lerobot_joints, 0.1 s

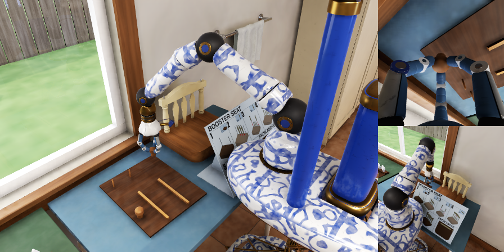R joints -7 54 17 85 -19 45 -83, 567 163 86, -1 0 -100, -40 91 0, 25, tips 0 -21 146, 17 10 145, -17 10 145. Torso joints 576. Base. Camera -248 779 867, 58 -60 -55, -73 -68 -3
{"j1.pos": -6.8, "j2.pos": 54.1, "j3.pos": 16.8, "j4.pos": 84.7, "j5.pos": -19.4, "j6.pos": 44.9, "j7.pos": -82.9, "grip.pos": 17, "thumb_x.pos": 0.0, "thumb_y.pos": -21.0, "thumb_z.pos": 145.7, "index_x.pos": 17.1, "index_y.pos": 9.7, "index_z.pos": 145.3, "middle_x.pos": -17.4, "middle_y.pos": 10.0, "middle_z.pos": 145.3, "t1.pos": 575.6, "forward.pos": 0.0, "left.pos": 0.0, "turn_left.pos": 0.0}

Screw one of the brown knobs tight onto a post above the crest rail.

{"j1.pos": -6.4, "j2.pos": 53.5, "j3.pos": 17.2, "j4.pos": 84.7, "j5.pos": -19.4, "j6.pos": 45.6, "j7.pos": -83.8, "grip.pos": 7, "thumb_x.pos": 0.0, "thumb_y.pos": -14.3, "thumb_z.pos": 142.9, "index_x.pos": 8.2, "index_y.pos": 4.7, "index_z.pos": 140.7, "middle_x.pos": -8.3, "middle_y.pos": 4.7, "middle_z.pos": 140.8, "t1.pos": 575.8, "forward.pos": -0.1, "left.pos": 0.1, "turn_left.pos": 0.0}
